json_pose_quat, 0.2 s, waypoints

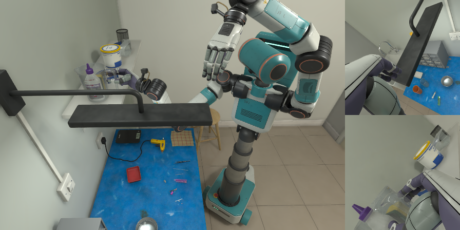R 524 -536 673, 72 -69 5, -69 -72 1, 46, tips 15 17 122, 24 78 123, 6 78 122, -9 31 77, -18 31 69. L 444 -82 811, 0 0 -100, -100 0 0, 93, tips 15 10 122, 21 -103 119, 4 -105 123, -13 -106 119, -28 -102 98. Camera 1004 165 1108, -62 -46 -63, -59 81 -1
{"right": {"position": [0.524, -0.536, 0.673], "rotation": [0.274, 0.641, -0.252, 0.671], "gripper": 0.046, "thumb": [0.015, 0.017, 0.122], "index": [0.024, 0.078, 0.123], "middle": [0.006, 0.078, 0.122], "ring": [-0.009, 0.031, 0.077], "little": [-0.018, 0.031, 0.069]}, "left": {"position": [0.444, -0.082, 0.811], "rotation": [0.000, 0.707, -0.707, 0.000], "gripper": 0.093, "thumb": [0.015, 0.010, 0.122], "index": [0.021, -0.103, 0.119], "middle": [0.004, -0.105, 0.123], "ring": [-0.013, -0.106, 0.119], "little": [-0.028, -0.102, 0.098]}}

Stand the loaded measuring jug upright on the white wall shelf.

{"right": {"position": [0.524, -0.535, 0.674], "ring": [-0.009, 0.031, 0.078], "little": [-0.018, 0.032, 0.070]}}
